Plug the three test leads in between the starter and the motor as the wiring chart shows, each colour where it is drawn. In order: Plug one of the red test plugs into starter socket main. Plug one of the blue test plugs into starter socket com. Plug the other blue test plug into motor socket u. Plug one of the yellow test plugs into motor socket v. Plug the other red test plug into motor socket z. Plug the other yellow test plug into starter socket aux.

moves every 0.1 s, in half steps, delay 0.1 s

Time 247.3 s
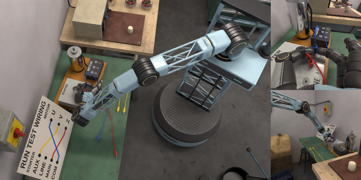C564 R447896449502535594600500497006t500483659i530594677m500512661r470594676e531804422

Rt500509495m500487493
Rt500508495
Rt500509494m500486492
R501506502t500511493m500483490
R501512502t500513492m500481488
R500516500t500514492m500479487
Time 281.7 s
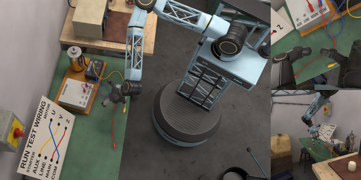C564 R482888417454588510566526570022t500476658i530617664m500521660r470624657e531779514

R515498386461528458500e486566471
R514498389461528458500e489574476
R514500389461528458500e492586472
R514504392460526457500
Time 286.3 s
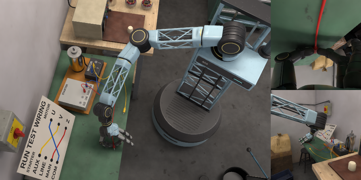C564 R492920358522584451597484518007t500483658i530609669m500512660r470610668e530832491

Ri500497502m500485492r500498501
Rt500509496i500497502m500484491r500497502
R500490500t500509495i500497502m500484490r500495503
R500468500i500496502m500483490
R500436500501500502500t500510494i500496502m500483489r500496502
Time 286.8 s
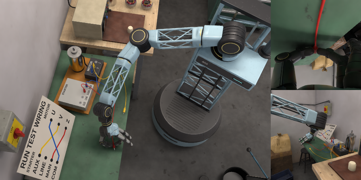C564 R492918358522584451597484518006t500483658i530604672m500512660r470605671e529831491

R501408502506500501500t500507496i500494503m500487492r500494503
R497394514510498501500t500506497i500494503m500489494r500494503
R496390531517494501500t500508496i500495503m500487492r500494503e482412505
R496402557525492503500t500509495i500496502m500485491r500495502e486404511
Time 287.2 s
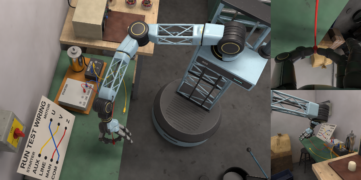C564 R491899360521587456597485517006t500483658i530598675m500512660r470599674e527819493

R494424583534492504500t500510494m500483489e488402508
R492452602541492505500t500512493m500481488
R491476612543492504500t500513492m500480487
R492492617544492505500
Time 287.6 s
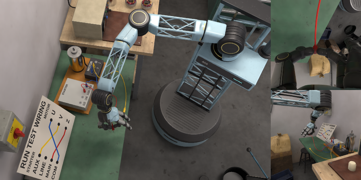C564 R490885379520596479597484519006t500483658i530595676m500512660r470595676e524799496

R493498619544492505500r500499500
R493500619545494507500e503442501
R490502618545496507500e502450496
R486502618546498509500e502456492
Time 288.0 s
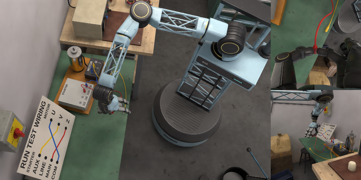C564 R488885404515598509597484518006t500483658i530595676m500512660r470594676e525785498

R481500619546498509500
R477500617546498509500
R472500615546500509500
R465502613545500511500e497478473
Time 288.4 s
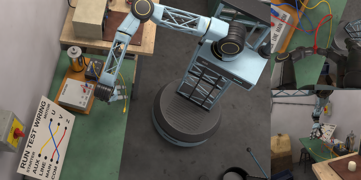C564 R484885430508592539598485514006t500483658i530595676m500512660r470594676e526776498

R461504610545500511500e497490476
R460504611546502513500e494500473
R458504612546504513500
R457504611545502514500
